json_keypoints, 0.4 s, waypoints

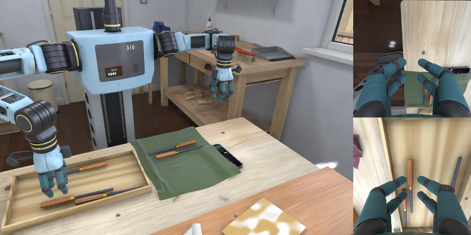R 418 -345 67, 0 1 -100, -97 22 0, 21, tips 19 -19 131, 19 18 132, -19 19 131, -19 -19 131. L 336 342 152, 0 0 -100, 99 -17 0, 22, tips 19 19 131, 19 -19 131, -19 -19 131, -19 19 131. Base. Camera 1027 -365 561, -73 50 -47, 56 83 1
{"right": {"points": [417.5, -347.0, 186.9, 437.8, -350.0, 66.9, 398.0, -340.8, 66.9], "thumb": [18.5, -18.7, 131.0], "index": [18.6, 18.4, 131.5], "middle": [-18.6, 18.6, 131.4], "ring": [-18.6, -18.7, 131.4]}, "left": {"points": [335.7, 342.2, 272.3, 356.6, 338.4, 152.3, 315.0, 345.7, 152.3], "thumb": [18.6, 19.3, 130.9], "index": [18.6, -19.2, 130.8], "middle": [-18.6, -18.9, 130.7], "ring": [-18.6, 19.0, 131.2]}, "base": [0.0, 0.0, 0.000]}

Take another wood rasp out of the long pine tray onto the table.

{"right": {"points": [418.2, -354.6, 186.2, 438.4, -359.1, 66.3, 398.4, -349.8, 66.2], "middle": [-18.6, 17.8, 131.3], "ring": [-18.6, -18.8, 131.3]}, "left": {"points": [336.1, 342.7, 271.9, 357.1, 339.0, 151.9, 315.1, 346.3, 152.0], "thumb": [18.7, 19.4, 130.9], "index": [18.6, -19.5, 130.9], "middle": [-18.6, -19.2, 130.8], "ring": [-18.6, 18.9, 130.7]}, "base": [0.1, 0.0, 0.000]}
